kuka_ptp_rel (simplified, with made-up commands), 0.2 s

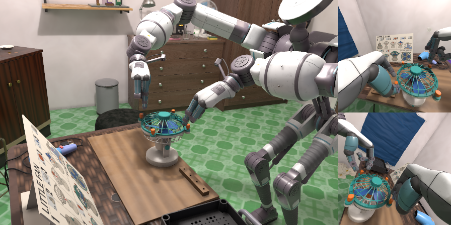R joints 151 39 -127 89 -14 26 118, 858 -57 935, 10 35 -93, 44 82 35, 0, tips 29 54 100, 26 60 154, 8 54 93. L joints 139 48 -104 128 41 -76 124, 742 87 917, 33 -33 -89, -87 -46 -15, 16, tips 21 -32 153, 23 -84 155, 9 -54 92. Torso joints 281. Base. Camera 1246 836 1338, -45 -80 -40, -88 47 5

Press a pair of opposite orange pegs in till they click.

R: PTP_REL {A1 -0.37, A2 -0.02, A3 -0.32, A4 -0.57, A5 -1.15, A6 -0.08, A7 0.93}
L: PTP_REL {A1 2.06, A2 1.19, A3 -2.59, A4 0.61, A5 -3.34, A6 5.37, A7 -11.70}
L: GRIP(16.4)
